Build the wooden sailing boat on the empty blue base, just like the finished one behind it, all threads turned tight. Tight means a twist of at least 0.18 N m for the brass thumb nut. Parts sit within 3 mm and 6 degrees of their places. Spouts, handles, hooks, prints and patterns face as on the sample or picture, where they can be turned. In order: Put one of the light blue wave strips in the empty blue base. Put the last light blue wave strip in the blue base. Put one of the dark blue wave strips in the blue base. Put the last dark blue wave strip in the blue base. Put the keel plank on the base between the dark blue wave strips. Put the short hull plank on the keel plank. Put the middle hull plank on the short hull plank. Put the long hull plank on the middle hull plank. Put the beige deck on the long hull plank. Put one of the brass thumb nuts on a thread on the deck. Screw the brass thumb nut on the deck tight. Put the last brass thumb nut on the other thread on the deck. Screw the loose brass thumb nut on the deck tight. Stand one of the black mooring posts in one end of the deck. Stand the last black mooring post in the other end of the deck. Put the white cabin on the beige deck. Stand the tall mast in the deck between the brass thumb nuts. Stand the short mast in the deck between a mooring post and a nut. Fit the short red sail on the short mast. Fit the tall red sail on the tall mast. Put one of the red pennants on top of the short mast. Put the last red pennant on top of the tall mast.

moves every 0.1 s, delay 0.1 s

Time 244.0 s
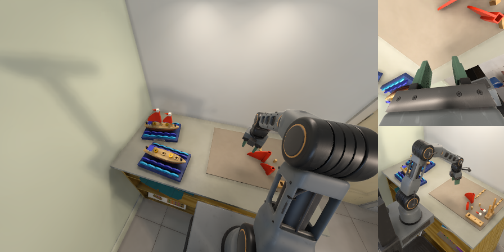C546 R588643350500600500568500427045e562548284

R553497497500522500500
R553497497499522499500
R553497496499522499500
R553496496500521500500
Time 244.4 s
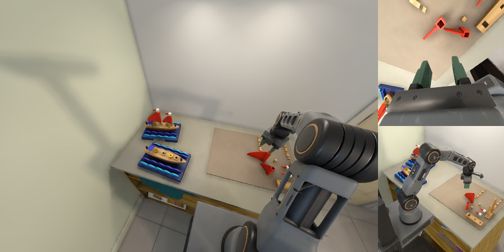C546 R612641349500600500540500408045e572552286

R553496496500520500500
R553496496500519499500
R553497496500519499500
R553497496500519499500
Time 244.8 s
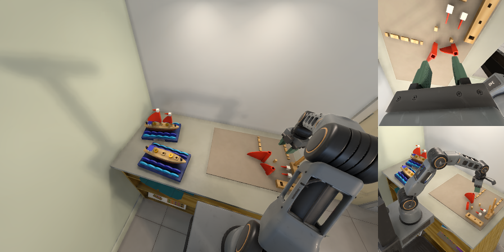C546 R635640347500600500511500401045e583558288

R554497496500518500500
R554497497500518500500
R551498497500517499500
R539505497500512499500
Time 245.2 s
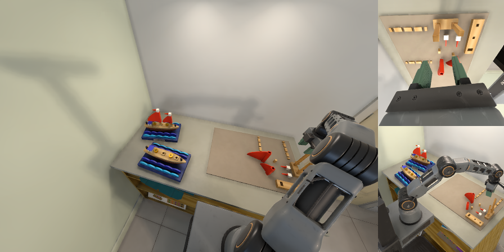C546 R655638345499600500486499401045e593567290

R525512498500508499500
R512510499
hold
hold
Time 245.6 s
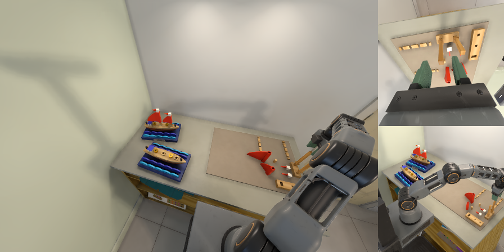C546 R665642344500600499476499403045e601577291

hold
hold
hold
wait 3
R500510500500502500500
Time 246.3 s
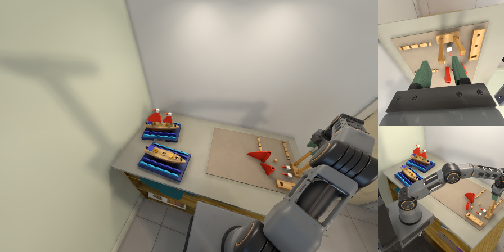C546 R665642344500600499477500403045e600577291

R500521500
R500527500500502500500
R500526500
R499525500
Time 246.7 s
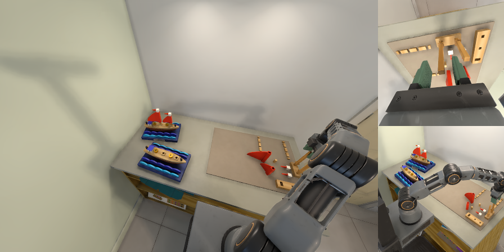C546 R665652344500600499474500403045e602580292

R499522500
R500513500
R500504500
hold
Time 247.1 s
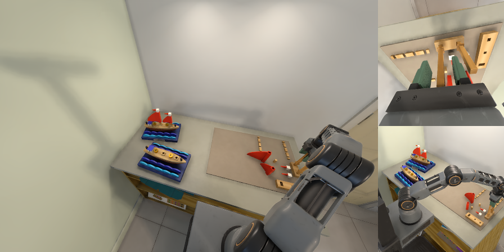C546 R665658344500600499474500403045e603582293

R500499500500500500460
R500500500500500500460
R500500500500500500460
hold
R500500500500500500461
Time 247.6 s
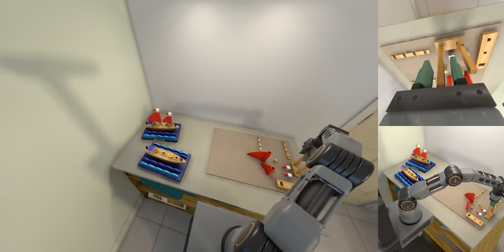C546 R665658344500600499474500403029e603582293

hold
hold
hold
hold
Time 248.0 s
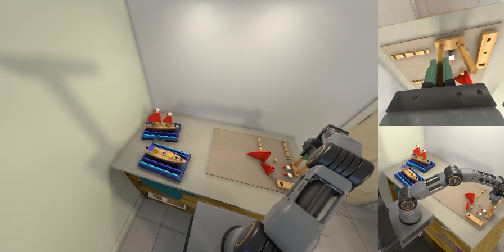C546 R665658344500600500474500403011e603582293

hold
R500487500
R500473500
R498460500
R495454501500499500500
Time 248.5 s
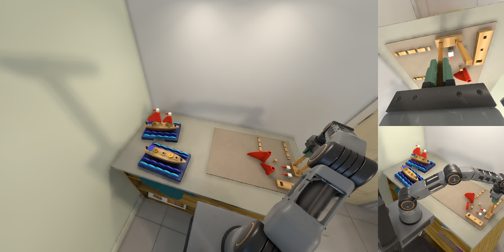C546 R664648344501600500474500403011e601578292

R485452502500498500500
R474456501500497501500
R462466502500495501500
R452477503500493500500
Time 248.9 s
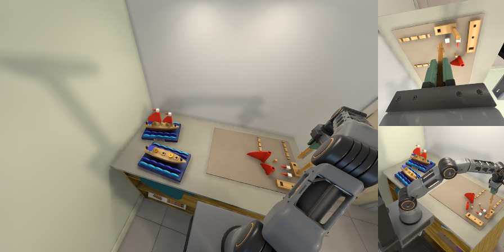C546 R654629345500600500479500402011e592565289

R446488503500492500500
R444495502500492500500
R445499502500491501500
R445500503500490501500
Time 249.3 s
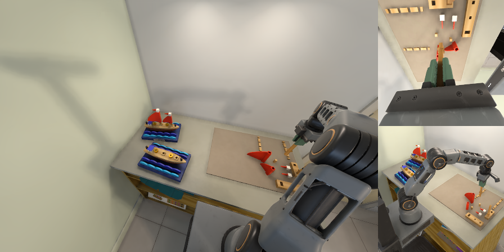C546 R630626346501600500491500400011e578553284

R444500503500490501500
R444500503500490500500
R444500502500489500500
R444499503500488501500
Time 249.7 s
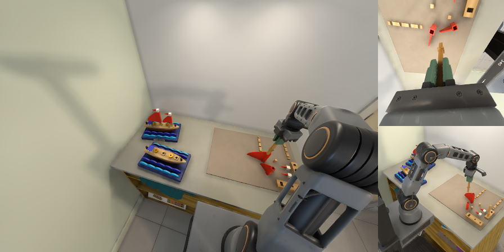C546 R606626347501600500507500400011e566546279

R445499503500487501500
R445500503499487500500
R444500503499487500500
R444499503500486501500
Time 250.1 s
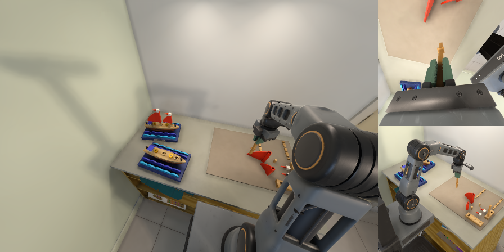C546 R584626348501600500524499403011e559543276

R445499503500485501500
R445500503500485501500
R445500504500485501500
R444500504500485501500
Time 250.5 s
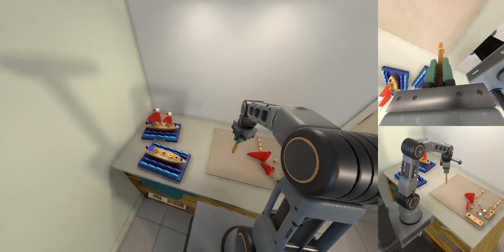C546 R557626350501600500547500412011e550542273

R444499504500485500500
R444499504500486500500
R444500504500486501500
R444500504500485501500
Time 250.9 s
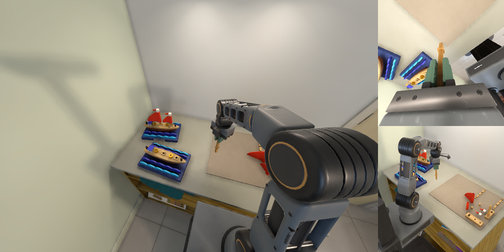C546 R536626351501600500563499423011e546542274

R444500504500486501500
R444500504500487501500
R444500504500487500500
R444500504500487500500
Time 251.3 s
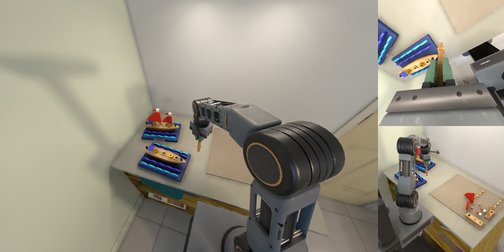C546 R508626352501600500580499439011e536545279

R444500504500488501500
R444500504500489501500
R444500504500490501500
R444500504500490501500
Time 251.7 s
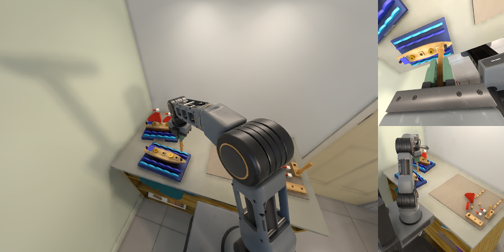C546 R484625354500600500589500454011e526551285

R445503504500491500500
R450508503501492500500
R465518502501495501500
R483524501500497501500
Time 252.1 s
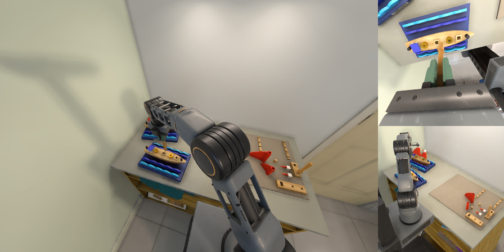C546 R463629355501600500593500464011e515559290

R495518502
hold
hold
hold
